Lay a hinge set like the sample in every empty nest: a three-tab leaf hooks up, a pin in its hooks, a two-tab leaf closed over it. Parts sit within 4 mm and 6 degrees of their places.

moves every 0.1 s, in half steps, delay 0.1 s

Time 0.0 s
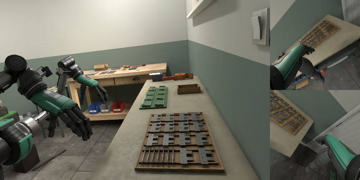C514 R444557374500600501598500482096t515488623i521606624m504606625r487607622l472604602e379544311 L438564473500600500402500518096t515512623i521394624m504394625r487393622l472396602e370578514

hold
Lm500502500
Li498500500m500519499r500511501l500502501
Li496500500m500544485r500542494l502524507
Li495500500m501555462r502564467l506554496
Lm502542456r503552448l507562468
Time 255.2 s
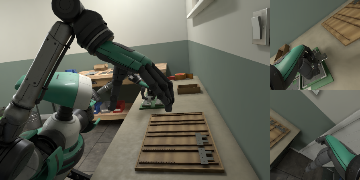C514 R497531345500600501599500484096t515488623i521606624m504606625r487607622l472604602e422549338 L508598562502599490402504519009t518470607i518437608m507455565r490458557l479459552e408587576

L491514541e490508499
L495512526
L498506514
L499500504500500500500
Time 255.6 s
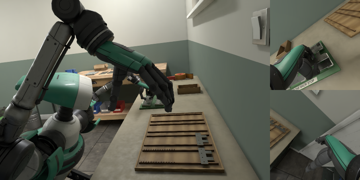C514 R497532345500600501599500484096t515488623i521606624m504606625r487607622l472604602e422549339 L506602571502599489402504519009t518470607i518437608m507455565r490458557l479459552e405589576

hold
hold
hold
L490502501498500502500
L479506503495500505500
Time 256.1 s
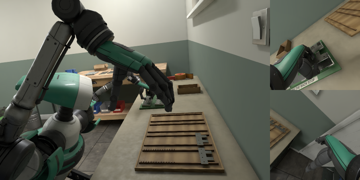C514 R497531345500600501599500484096t515488623i521606624m504606625r487607622l472604602e422549339 L506602572502599489402504519009t518470607i518437608m507455565r490458557l479459552e405589576

L479508503495500505500
L483510504497500506500
L490512501
L494512499
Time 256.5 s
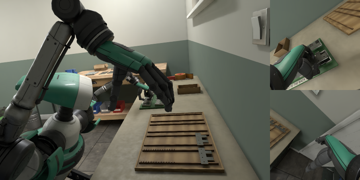C514 R497531345500600501599500484096t515488623i521606624m504606625r487607622l472604602e422549339 L502604572498599486402501519009t518470607i518437608m507455565r490458557l479459552e402589576

L498510500
L500508500
L500504500
hold
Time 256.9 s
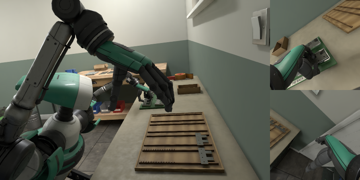C514 R497531345500600501599500484096t515488623i521606624m504606625r487607622l472604602e422549339 L501606572498599486402501519009t518470607i518437608m507455565r490458557l479459552e402589575

hold
Lt499499499i500502499
Lt499500500i500501500
Lt500501500i500499500
Lt501502500i500498500
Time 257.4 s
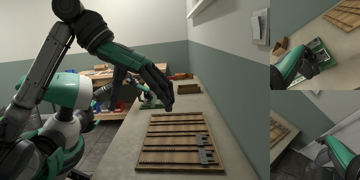C514 R497531345500600501599500484096t515488623i521606624m504606625r487607622l472604602e422549339 L501606572498599486402501519009t517470607i518437608m507455565r490458557l479459552e402589575

Lt501503500i500497500
Lt500504500i500497500
Li499496500
Li499496499
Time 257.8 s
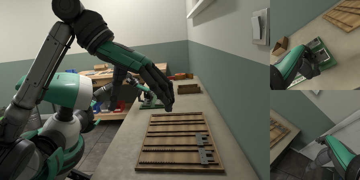C514 R497531345500600501599500484096t515488623i521606624m504606625r487607622l472604602e422549339 L501606572498599486402501519015t518474607i518434608m507455565r490458557l479459552e402589575

hold
Lm500501504r500502503l500501502
L498502502i500501500m500500506r500503504l501503503
L494502501i500501500m500500506r500501506l500502505
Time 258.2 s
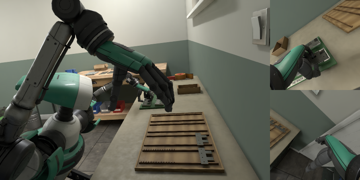C514 R497531345500600501599500484096t515488623i521606624m504606625r487607622l472604602e422549339 L501606572498599486402501519017t517475607i517431607m507456567r490460559l478460553e401589575

L492502501m500500505
L492500501m500501504r500499503l500500503
L494500501r500500502
L496498501r500500502l501500502
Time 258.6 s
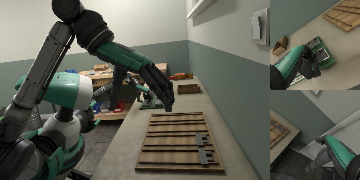C514 R497531345500600501599500484096t515488623i521606624m504606625r487607622l472604602e422549339 L500607572498599486402501519017t517475607i517431608m507456573r490460564l478461557e400589575

L498492500
L500486500
L500480498
L501470494
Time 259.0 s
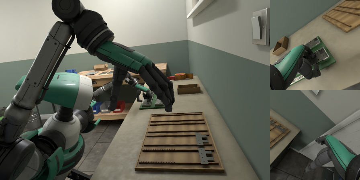C514 R497531345500600501599500484096t515488623i521606624m504606625r487607622l472604602e422549339 L500605572498599486402501519016t517475607i517431608m507457574r490460566l479461559e400589575

L505464480
L512466457
L519476432
L524486408e530500504
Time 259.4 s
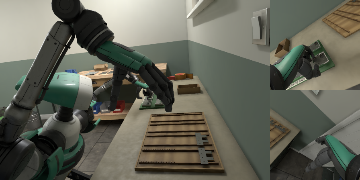C514 R497531345500600501599500484096t515488623i521606624m504606625r487607622l472604602e422549339 L501599568498599486402501519016t517475607i517431608m507457574r490460566l479461559e403588576

L527492399502500498500e538498503
L528496395e540498503
L526502394
L526500394500500500500
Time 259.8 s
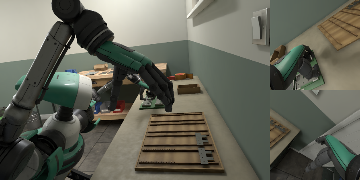C514 R497531345500600501599500484096t515488623i521606624m504606625r487607622l472604602e422549339 L507597548499599488402501519016t517475607i517431608m507457574r490460566l479461559e411587576

L528500395502500500500
L528498395
L528500395502500500500
L528500397502500498500
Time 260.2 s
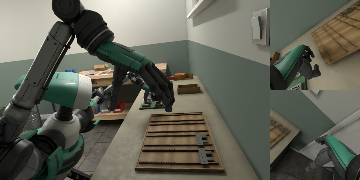C514 R497532345500600501599500484096t515488623i521606624m504606625r487607622l472604602e422549338 L514597523499599489402501518016t517475607i517431608m507457574r490460566l479461559e429585575

L528500397502500498500
L526500396
L528498395502500498500
L528498395e590488447
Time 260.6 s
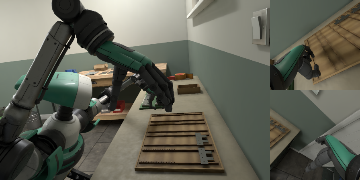C514 R497531345500600501599500484096t515488623i521606624m504606625r487607622l472604602e422549338 L520597500499600491402501518016t517475607i517431608m507457574r490460566l479461559e449585567

L528500395502500498500
L528498397502500498500
L528500397502500500500
L528498397502500498500
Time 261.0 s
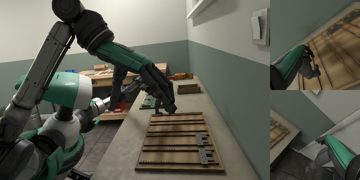C514 R497531345500600501599500484096t515488623i521606624m504606625r487607622l472604602e422549338 L526597481499600493402501518016t517475607i517431608m507457574r490460566l479461559e463583557

L528500395504500499500e561482417
L528500395
L528498395502500498500
L528498397
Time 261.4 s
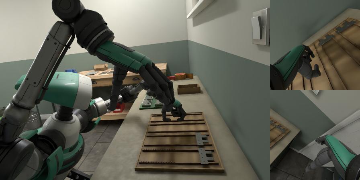C514 R497531345500600501599500484096t515488623i521606624m504606625r487607622l472604602e422549338 L533597456499600495402500518016t517475607i517431608m507457574r490460566l479461559e480579534

L528500397502500498500
L528500397e523480402
L528500395502500498500
L530498395
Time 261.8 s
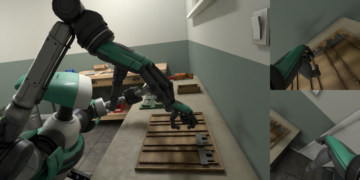C514 R497531345500600501599500484096t515488623i521606624m504606625r487607622l472604602e422549338 L540597434499600497402500518016t517475607i517431608m507457574r490460566l479461559e485575512

L527506403500500498500
L525514417500500498500
L521520432
L517524450500500498500
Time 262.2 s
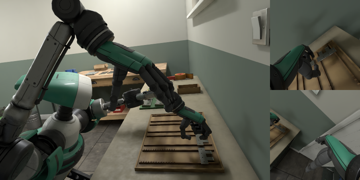C514 R497531345500600501599500484096t515488623i521606624m504606625r487607622l472604602e422549338 L545599414499600499402499518016t517475607i517431608m507457574r490460566l479461559e485575491

L510524467
L507520481500500498500
L503510490
L501504496
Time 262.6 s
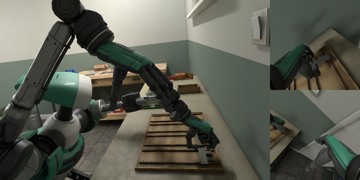C514 R497531345500600501599500484096t515488623i521606624m504606625r487607622l472604602e422549338 L547603408500600500402500518016t517475607i517431608m507457574r490460566l479461559e484576486

hold
hold
hold
L500498500
L500500500
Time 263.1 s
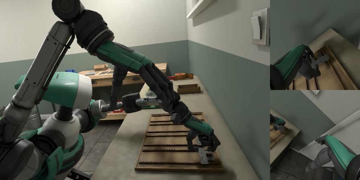C514 R497531345500600501599500484096t515488623i521606624m504606625r487607622l472604602e422549338 L547604407500600500402500518016t517475607i517431608m507457574r490460566l479461559e484577486

L498510500
L498520500502500500500
L500522500
L500518500
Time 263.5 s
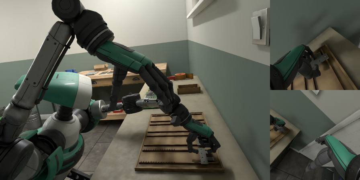C514 R497531345500600501599500484096t515488623i521606624m504606625r487607622l472604602e422549338 L547607407500600500402500518016t517475607i517431608m507457574r490460566l479461559e484578486

L500512502e501500508
L498508502
hold
hold
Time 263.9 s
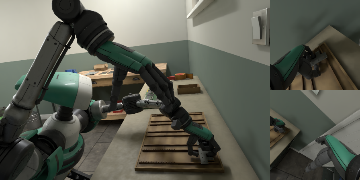C514 R497531345500600501599500484096t515488623i521606624m504606625r487607622l472604602e422549338 L547609407500600500402500518016t517475607i517431608m507457574r490460566l479461559e485578487

hold
Lt500495499i501505500
hold
Li500505500
Lt500498500i500505500
Lt500503500i500501500
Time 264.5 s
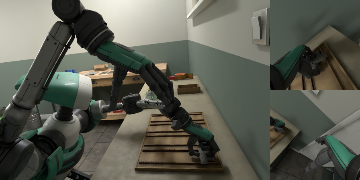C514 R497531345500600501599500484096t515488623i521606624m504606625r487607622l472604602e422549338 L547609407500600500402500518010t517471606i518436608m507457574r490460566l479461559e485578487

Lt500500499i501502499m500500499r500500499l500500499
L500500500t500498499i500502498m500500497r500500497l500500497
Lt500496499i500504498
L500496500i500504499m500500497r500500497
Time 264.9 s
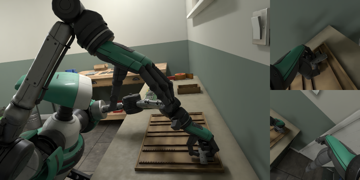C514 R497531345500600501599500484096t515488623i521606624m504606625r487607622l472604602e422549338 L547609407500600500402500518009t517471606i518437607m507457572r490460563l479461557e484578486

L500490500m500500497r500500497l501499497
L500478502m500500497
L499464506m500500497r500500497
L497456520m500500497r500499498l500499498
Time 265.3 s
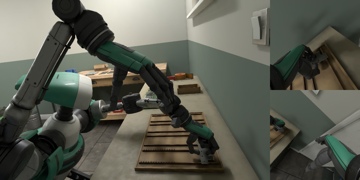C514 R497532345500600501599500484096t515488623i521606624m504606625r487607622l472604602e422549338 L547606407500600500402500518008t518470606i518437608m507457569r490460561l479460554e484577486

L497456542
L497466570m500499498r499499498
L494478596e509498600
L492490610498500500500e505502614
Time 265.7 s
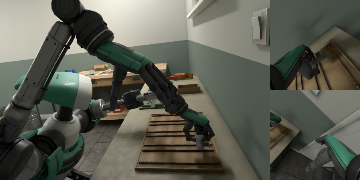C514 R497531345500600501599500484096t515488623i521606624m504606625r487607622l472604602e422549338 L546598418500600500402500518009t518470606i518437608m507456566r490459558l479459553e485575494

L491496616m500500499r500498499l500499499
L491498616
L491500614500500502500
L491500614498500502500
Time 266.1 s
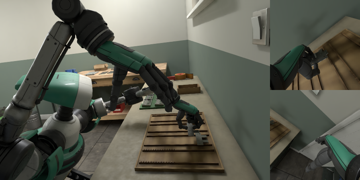C514 R497531345500600501599500484096t515488623i521606624m504606625r487607622l472604602e422549339 L545597442501600499402501518009t518470606i518437608m507456565r490457557l478458552e485577518

L491500614e465512598
L491500614498500502500
L492498612
L493500614
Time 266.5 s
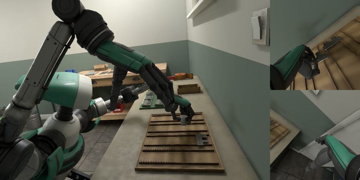C514 R497531345500600501599500484096t515488623i521606624m504606625r487607622l472604602e422549338 L542598469501600497402501518009t518470606i518437608m507456564r490457557l478458552e475581543

L493498614498500502500
L492500612
L492498612498500502500e439506563
L494498612498500502500e438502557
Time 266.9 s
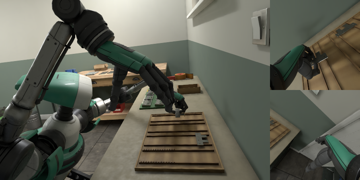C514 R497531345500600501599500484096t515488623i521606624m504606625r487607622l472604602e422549338 L541598490500600495402501518009t518470606i518437608m507456564r490457557l478458552e466584554

L494496612
L492500612498500502500
L494498612
L493498614498500500500
